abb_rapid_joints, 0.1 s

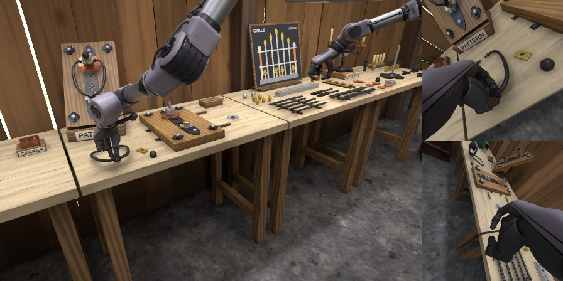R joints -56 63 138 40 -32 -12, 230 -300 1033, 0 0 -100, 62 78 0, 7, tips 15 31 109, 22 61 110, 5 44 74, -11 40 66, -27 37 60. L joints -6 41 68 55 -40 -21, 355 586 865, -15 -1 -99, -99 -2 15, 15, tips 14 -34 123, 22 -64 126, 5 -64 126, -11 -40 60, -27 -38 55. Torso joints 663. Base. Camera -548 732 1323, 78 -46 -43, -52 -85 -3
T_ROB_R: MoveAbsJ [-55.9,63.0,137.6,39.9,-31.5,-11.5], vmax, fine, tool0;
T_ROB_R: g_MoveTo 6.8;
T_ROB_R: Set_thumb [15.5,30.7,108.6];
T_ROB_R: Set_index [22.2,61.5,109.5];
T_ROB_R: Set_middle [5.0,43.6,74.4];
T_ROB_R: Set_ring [-11.3,40.0,66.2];
T_ROB_R: Set_little [-27.0,37.3,59.6];
T_ROB_L: MoveAbsJ [-6.3,40.8,67.7,55.4,-40.1,-20.7], vmax, fine, tool0;
T_ROB_L: g_MoveTo 15.2;
T_ROB_L: Set_thumb [14.3,-33.6,123.3];
T_ROB_L: Set_index [21.9,-63.8,125.9];
T_ROB_L: Set_middle [5.0,-63.9,126.3];
T_ROB_L: Set_ring [-11.4,-40.2,60.4];
T_ROB_L: Set_little [-27.2,-37.7,54.6];
Set_torso [663.2];
Set_base [0.0,0.0,0.0];

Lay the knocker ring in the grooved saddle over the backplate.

T_ROB_R: MoveAbsJ [-55.7,62.7,137.6,40.1,-31.8,-11.9], vmax, fine, tool0;
T_ROB_R: g_MoveTo 6.3;
T_ROB_R: Set_thumb [15.5,31.3,108.4];
T_ROB_R: Set_index [22.2,61.3,109.4];
T_ROB_R: Set_middle [5.0,43.8,73.9];
T_ROB_R: Set_ring [-11.4,40.0,65.5];
T_ROB_R: Set_little [-27.2,37.9,58.9];
T_ROB_L: MoveAbsJ [-10.4,44.3,74.7,55.0,-41.1,-14.5], vmax, fine, tool0;
T_ROB_L: g_MoveTo 0.2;
T_ROB_L: Set_thumb [21.1,-73.9,99.7];
T_ROB_L: Set_index [19.9,-37.6,115.0];
T_ROB_L: Set_middle [5.0,-37.8,112.2];
T_ROB_L: Set_ring [-11.4,-41.2,58.0];
T_ROB_L: Set_little [-27.2,-38.8,53.2];
Set_base [0.1,-0.2,0.0];
